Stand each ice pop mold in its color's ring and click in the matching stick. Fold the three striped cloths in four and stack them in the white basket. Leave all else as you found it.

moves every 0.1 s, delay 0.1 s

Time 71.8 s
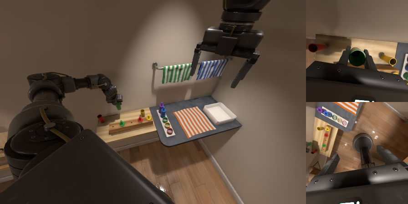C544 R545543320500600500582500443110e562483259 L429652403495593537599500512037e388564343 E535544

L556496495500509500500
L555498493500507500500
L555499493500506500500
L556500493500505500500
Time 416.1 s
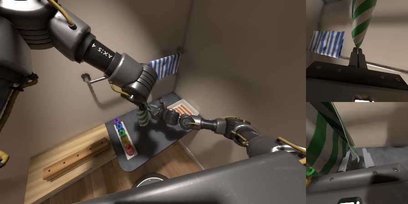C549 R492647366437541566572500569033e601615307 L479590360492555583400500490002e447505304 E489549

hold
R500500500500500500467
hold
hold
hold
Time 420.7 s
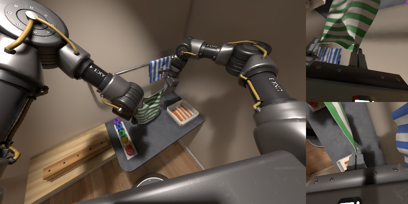C549 R520619381472596500463490592002e584544340 L474611353502561579400500502002e438518312 E489549

R504484501505490495500e496479498 L500505497e497507503
R503488501503493497500e497482498 L500503498500501500500e498503501
R502494500
R500498500501499499500 L500501500
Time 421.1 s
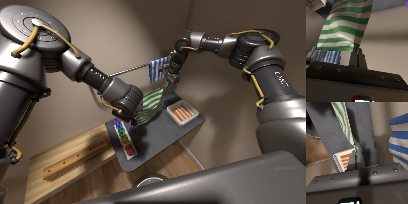C549 R521613381478597503451486586002e582536339 L474613352503561579400500503002e437521313 E489549

R500500500
hold
hold
hold
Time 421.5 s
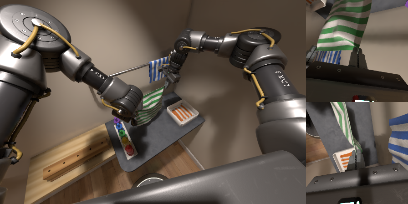C549 R521613381478598503451486586002e582535339 L474613352503561579400500503002e437521313 E489549

hold
hold
hold
R500500499
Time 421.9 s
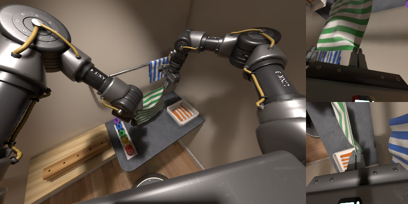C549 R521613381478598503451486586002e582535339 L474613352503561579400500503002e437521313 E489549

hold
hold
R500500500
hold
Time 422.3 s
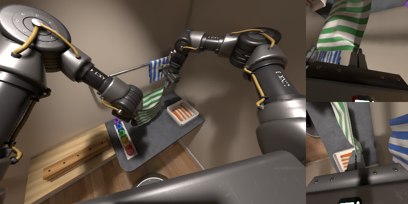C549 R521613381478598503451486586002e582535339 L474613352503561579400500503002e437521313 E489549

hold
hold
hold
hold
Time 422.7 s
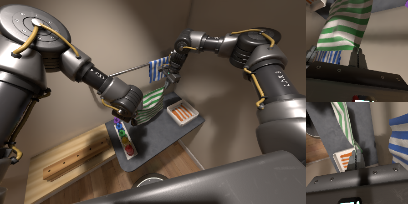C549 R522613381478598503451486586002e582535339 L474613352503561579400500503002e437521313 E489549

hold
hold
hold
hold
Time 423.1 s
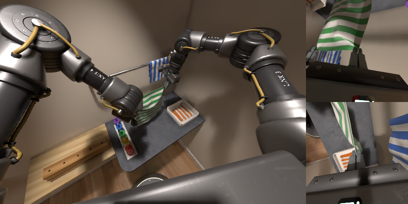C549 R521613381478598503451486586002e582535339 L474613352503561579400500503002e437521313 E489549

hold
hold
hold
hold
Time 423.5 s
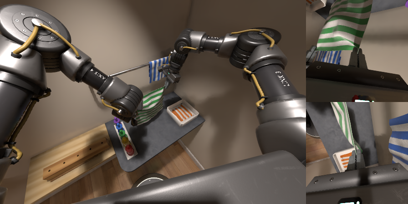C549 R521613381478598503451486586002e582535339 L474613352503561579400500503002e437521313 E489549

hold
hold
hold
hold
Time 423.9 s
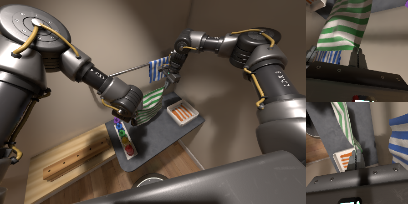C549 R521613381478598503451486586002e582535339 L474613352503561579400500503002e437521313 E489549

hold
hold
hold
hold
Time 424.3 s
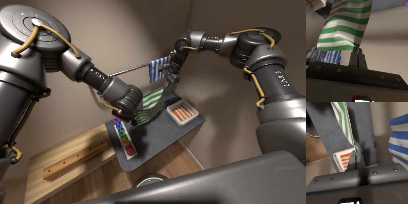C549 R521613381478598503451486586002e582535339 L474613352503561579400500503002e437521313 E489549

hold
R499505501 L498504502
R499511502500499501500 L496510505
R499518503 L494516508
R500521505 L493519511
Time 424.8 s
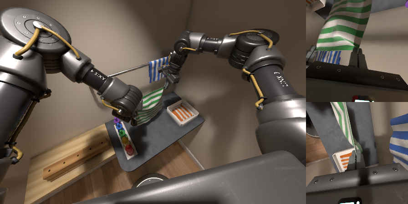C549 R521615381478597503451486586002e582536340 L473614353503561579400500503002e436523314 E489549

R500523504500499500500 L494521510499501500500e480525506
R501522502 L495521508e477529506
R502522497500499500500 L497521504e482526504
R504520495 L499520499500502500500e489522503
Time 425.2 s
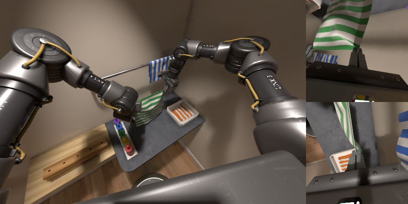C549 R521624382478597503450486585002e581542340 L471623357503562578400500504002e429532315 E489549

R507520491500499500500 L504520493499503501500
R509518488 L507518489499504501500
R510518486 L509518486499504500500e499520502
R509517486 L509518485499504500500e495527503
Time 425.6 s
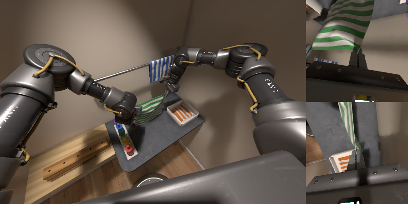C549 R524632380477597503449486585002e584547340 L472631355505563578400500507002e427540317 E489549

R509518486 L509519484499504500500e497527502
R508518485 L509519484498504500500e502520501
R509517485 L510518484499504500500
R510517485 L511518483499504500500
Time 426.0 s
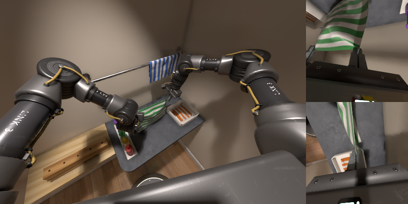C549 R527639374477597503449486585002e590551338 L476638349509564576401500513002e427550317 E489549

R510517485 L511517483499504500500
R509516485 L510517483499504500500
R509516484 L510517483499504500500e503521498
R509516485 L510517483499504500500e497526498
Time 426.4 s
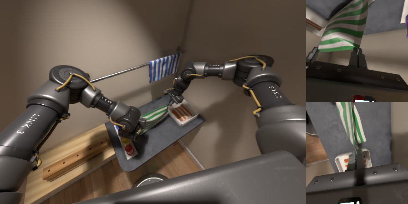C549 R531645368477597503449486585002e595555337 L480645342513565575402500518002e430556318 E489549

R510517484 L510517483500504500500
R510517484 L510517483500504500500
R510516485 L511516483500504500500
R510516485e509507494 L511516483499504500500e504517496
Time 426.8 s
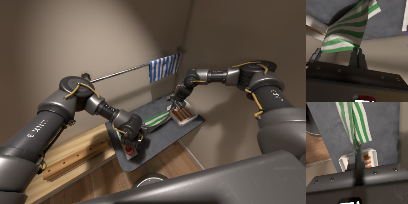C549 R535652362478597503449486585002e600559334 L484652336517565574403500523002e431566317 E489549

R510516484e510506495 L511516482499504500500e499520496
R509516485 L510516483498504500500e501518495
R507512488 L508513485e506512497
R505509491 L506509489499502501500
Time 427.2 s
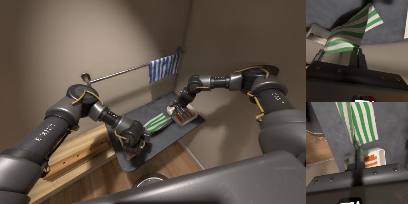C549 R538659356477597503449486585002e604563332 L488658329521566572404500528002e431573315 E489549

R504504495 L504504494
L501501498500501500500
L500500500
hold
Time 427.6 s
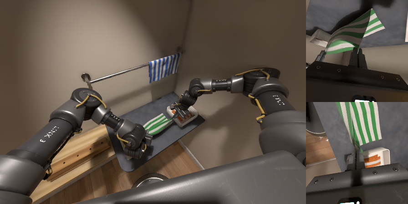C549 R540661353477597503449486585002e605564331 L490661326522567571404500530002e433576315 E489549

hold
hold
hold
hold
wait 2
